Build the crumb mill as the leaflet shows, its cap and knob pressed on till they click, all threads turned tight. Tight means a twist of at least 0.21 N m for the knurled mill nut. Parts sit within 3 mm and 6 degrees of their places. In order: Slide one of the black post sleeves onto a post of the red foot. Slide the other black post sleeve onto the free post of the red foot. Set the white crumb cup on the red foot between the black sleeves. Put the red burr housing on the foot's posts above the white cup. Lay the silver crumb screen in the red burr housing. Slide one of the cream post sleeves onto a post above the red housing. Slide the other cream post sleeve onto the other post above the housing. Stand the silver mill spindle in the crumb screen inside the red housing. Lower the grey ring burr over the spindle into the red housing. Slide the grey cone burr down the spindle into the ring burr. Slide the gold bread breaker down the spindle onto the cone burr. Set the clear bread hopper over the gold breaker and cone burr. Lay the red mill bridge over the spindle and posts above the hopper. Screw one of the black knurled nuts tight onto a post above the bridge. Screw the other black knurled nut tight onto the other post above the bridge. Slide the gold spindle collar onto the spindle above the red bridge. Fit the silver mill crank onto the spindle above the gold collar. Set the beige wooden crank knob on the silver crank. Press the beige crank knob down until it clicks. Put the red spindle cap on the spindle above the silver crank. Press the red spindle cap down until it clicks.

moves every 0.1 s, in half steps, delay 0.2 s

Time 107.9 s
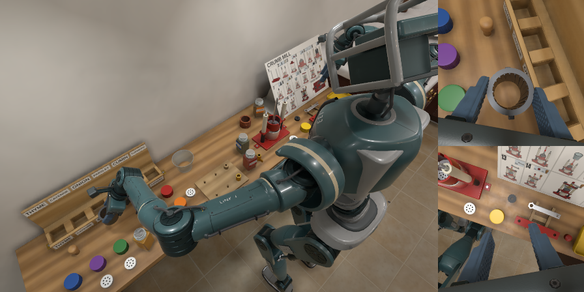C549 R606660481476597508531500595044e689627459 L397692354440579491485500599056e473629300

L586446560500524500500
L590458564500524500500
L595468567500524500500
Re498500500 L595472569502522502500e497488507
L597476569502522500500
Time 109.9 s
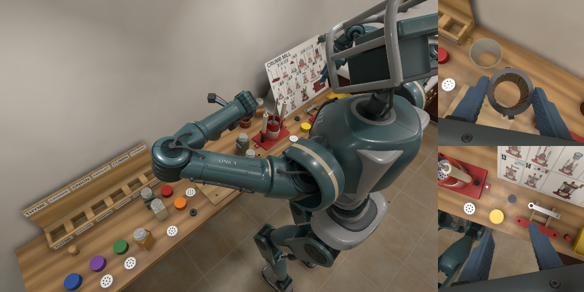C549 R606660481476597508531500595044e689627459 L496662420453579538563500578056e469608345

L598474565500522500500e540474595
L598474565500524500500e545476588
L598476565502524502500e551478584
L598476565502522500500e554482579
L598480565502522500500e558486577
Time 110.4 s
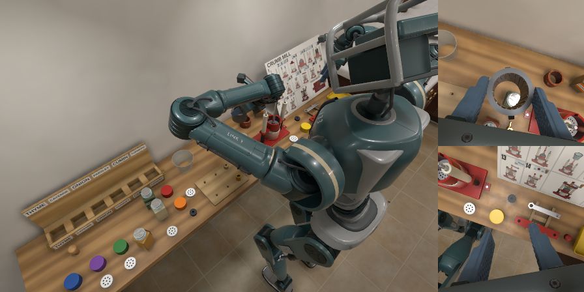C549 R606660481476597508531500595044e689628459 L522656436461579547577500564056e480601370

L598484565500522500500e561490572
L600488564502524500500e564496567
L598494561502522500500e564502562
L582496553502520500500e556502549
L563496541502514500500
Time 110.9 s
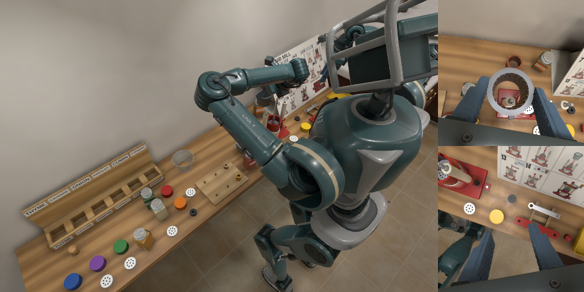C549 R606660481476597508531500595044e689628459 L548653453472579554588499547056e497600388

L533496521502508500500
L511498506
hold
R500500500
L500500498500500500500
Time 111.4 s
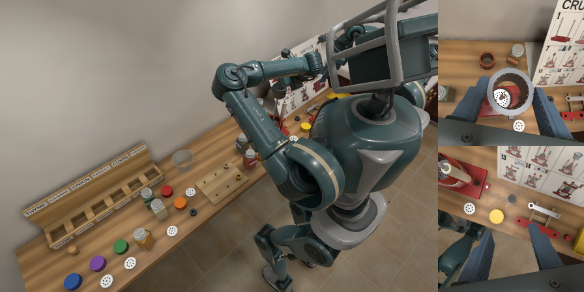C549 R606660481476597508531500595044e689628459 L557653458476579557591499541056e503600393

L498512500
L498526500500502500500
L498544500
L500556500
L500568500
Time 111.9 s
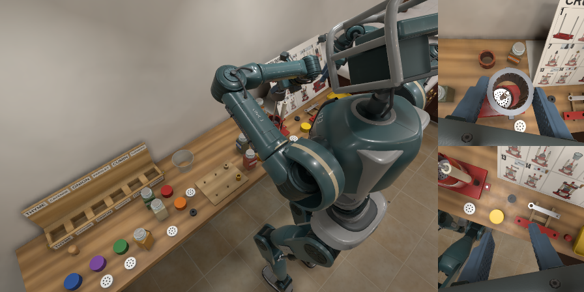C549 R606660481476597508531500595044e689628459 L556658458476579557592499540056e502603394

L502576500
L502580500
L502578498
L502568498e508532513
L502556498e510522511
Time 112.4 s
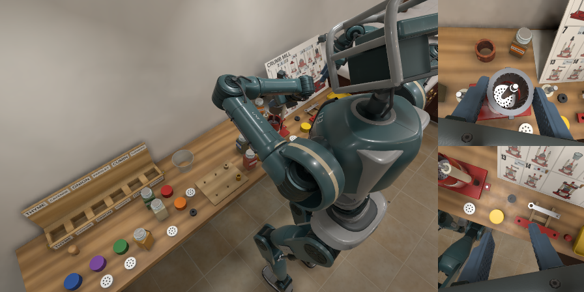C549 R606660481476597508531500595044e689628459 L557678458476579557592499540056e503613398

L500532500e505514505
hold
hold
hold
hold
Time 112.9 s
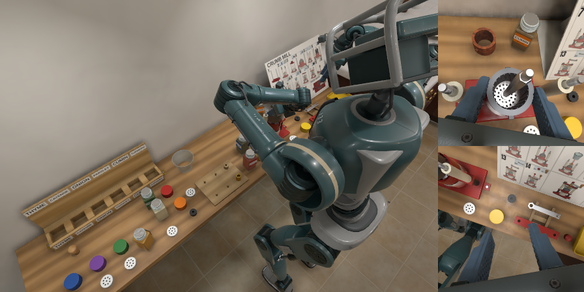C549 R606660481476597508531500595044e689628459 L557686458476579556592499540056e504617400

hold
L500496500
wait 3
L500504500
L500510500500502502500
L500512500
L502510500
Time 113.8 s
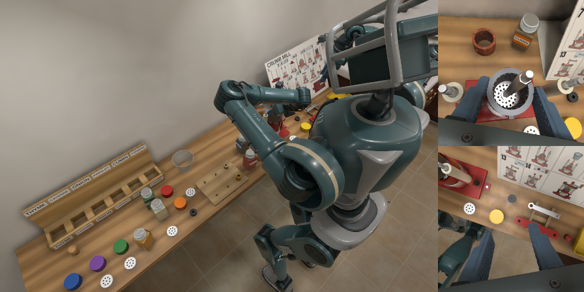C549 R606660481476597508531500595044e689628459 L557687458476579557592499540056e504618400

L502508498
L502508498
hold
L500500500
L500498500
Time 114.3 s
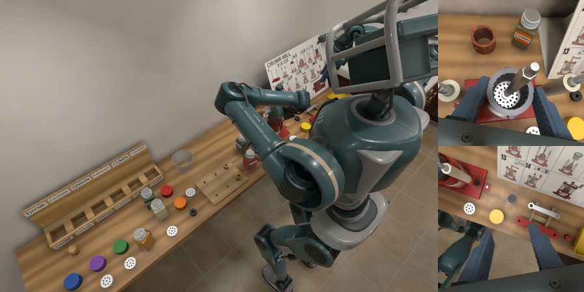C549 R606660481476597508531500595044e689628459 L557690458476579557592500539056e504619400

hold
L500502500
L500516500
L500530498
L500530498
L500520498
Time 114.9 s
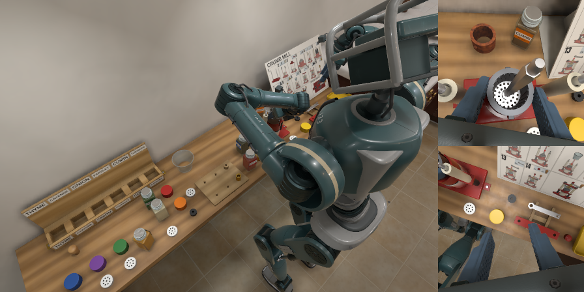C549 R606660481476597508531500595044e689628459 L557694458476579557592499539056e505621401

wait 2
L500502500
hold
L500504500500500498510
L500504500500500498507
hold
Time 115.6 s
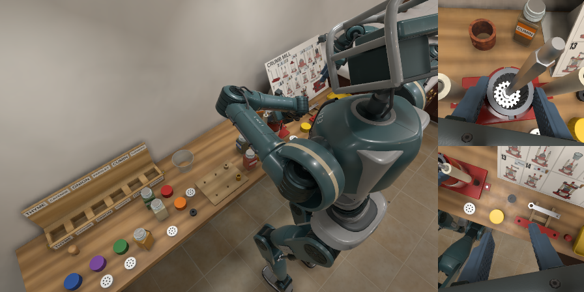C549 R606660481476597508531500595044e689628459 L557696458476579557592500539056e505623401

hold
L502496498
L508476483
L512452470500498500482
L512426470500490500500e503454495
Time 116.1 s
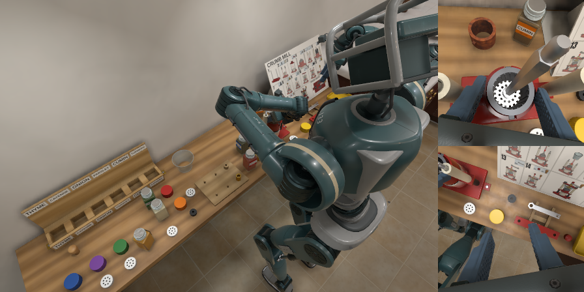C549 R606660481476597508531500595044e689628459 L557695458477579557592499539063e505622401

L507410479500482500500e512444496
L503396490498474500500
L495390493498468500500
L482390488498464500500
L467402479498460500500
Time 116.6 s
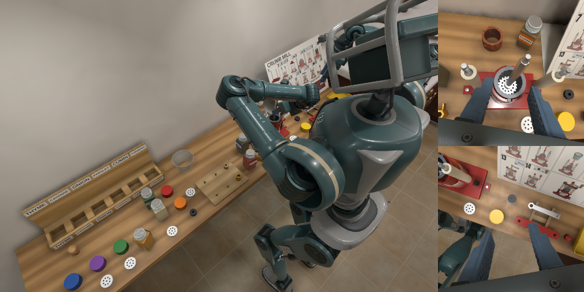C549 R606660481476597508531500595044e689628459 L558671452467579551584500555045e507609399

L442428464498460498500e482458472
L422456451500460498500e465450455
L407482441500462498500e452456444
L400498438500464500500e450458436
L398508436498466500500e446472435
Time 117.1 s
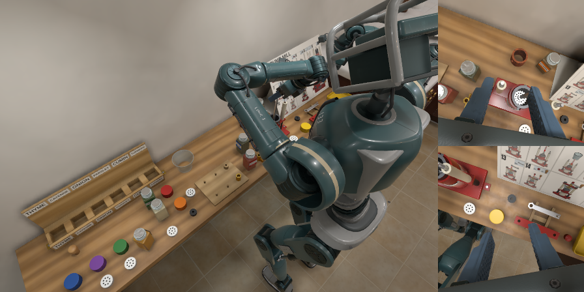C549 R606660481476597508531500595044e689628459 L542654442453580536560499580045e501597390

L397510434498466498500e442490434
L397510434498466498500
L399510434500466498500
L399510434500466500500
L399510434498466500500
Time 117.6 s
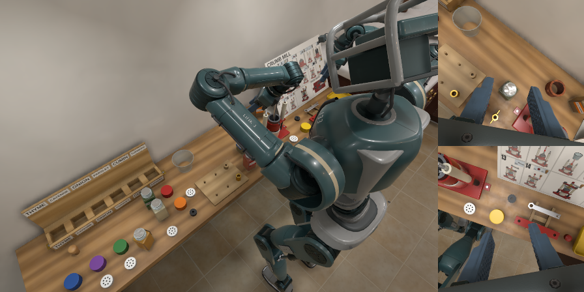C549 R606660481476597508531500595044e689627458 L515656425445581520533499595045e485595372

L401510433498466498500
L404508435498468498500e461514415
L417506445500472500500e473512427
L437504459500478500500e482510446
L467504479
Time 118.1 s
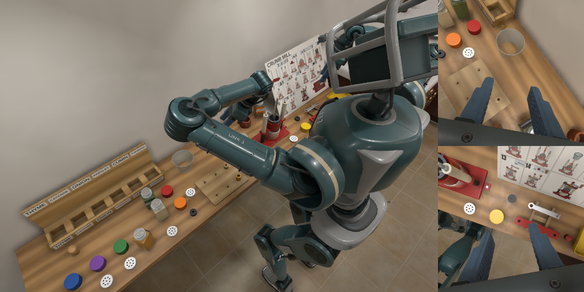C549 R606660481476597508531500595044e689628458 L490659409443582503504500600045e474599351

L487502494498496500500
L500500500
hold
hold
hold
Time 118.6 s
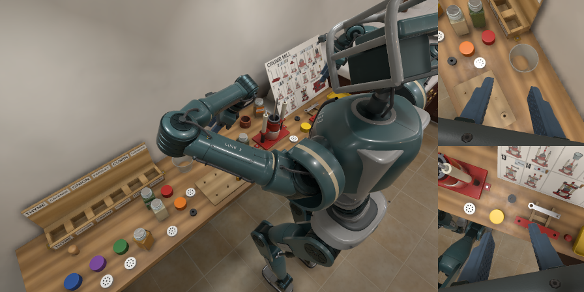C549 R606660481476597508531500595044e689627458 L486659406443582499499500600045e473600347

hold
B500505500
B500511500
B499518500
B499523500
B499528500
